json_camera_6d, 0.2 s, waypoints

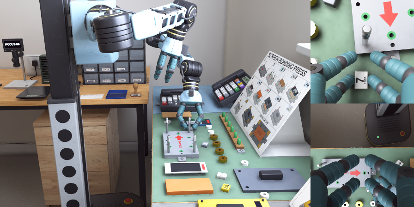R 24 -93 1089, -30 90 31, 0 -33 94, 6, tips 19 -11 131, 19 11 131, -19 11 131, -19 -11 131. L 131 84 1209, -3 99 -16, -99 -2 10, 15, tips 19 17 131, 19 -14 130, -19 -18 131, -19 15 131. Base. Camera 501, -2 -94 -33
{"right": {"position": [0.024, -0.093, 1.089], "rotation": [-0.955, -0.281, -0.097, 0.001, -0.329, 0.944], "gripper": 0.006, "thumb": [0.019, -0.011, 0.131], "index": [0.019, 0.011, 0.131], "middle": [-0.019, 0.011, 0.131], "ring": [-0.019, -0.011, 0.131]}, "left": {"position": [0.131, 0.084, 1.209], "rotation": [-0.094, -0.159, -0.983, -0.995, -0.018, 0.098], "gripper": 0.015, "thumb": [0.019, 0.017, 0.131], "index": [0.019, -0.014, 0.130], "middle": [-0.019, -0.018, 0.131], "ring": [-0.019, 0.015, 0.131]}, "base": [0.000, 0.000, 0.000]}

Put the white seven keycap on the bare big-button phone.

{"right": {"position": [0.024, -0.093, 1.089], "rotation": [-0.955, -0.281, -0.097, 0.001, -0.329, 0.944], "gripper": 0.006, "thumb": [0.019, -0.011, 0.131], "index": [0.019, 0.011, 0.131], "middle": [-0.019, 0.011, 0.131], "ring": [-0.019, -0.011, 0.131]}, "left": {"position": [0.130, 0.076, 1.207], "rotation": [-0.092, -0.160, -0.983, -0.995, -0.021, 0.096], "gripper": 0.014, "thumb": [0.019, 0.017, 0.131], "index": [0.019, -0.014, 0.130], "middle": [-0.019, -0.014, 0.130], "ring": [-0.019, 0.012, 0.130]}, "base": [0.000, 0.000, 0.000]}
